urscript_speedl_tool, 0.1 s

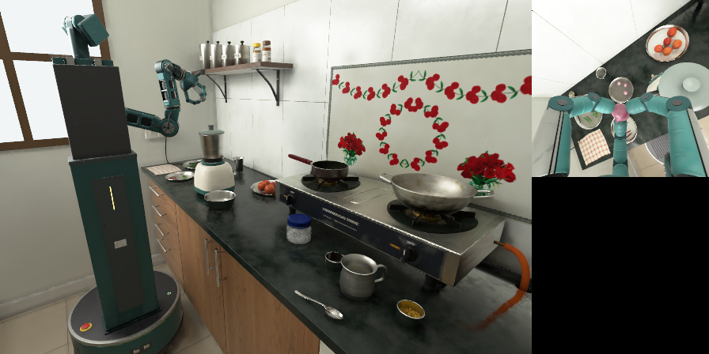R -325 53 1469, 48 82 32, -34 51 -79, 18, tips 0 -18 136, 15 9 135, -15 9 136. Base. Camera 503, 0 30 95, 100 0 0

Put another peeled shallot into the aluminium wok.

speedl(in_tool([0.000, 0.000, 0.000, 0.00, 0.00, 0.00]), a=5)
rq_move(249)
set_thumb([0.000, 0.000, 0.000])
set_index([0.000, 0.000, 0.000])
set_middle([0.000, 0.000, 0.000])
set_base([-0.118, 0.000, 0.00])
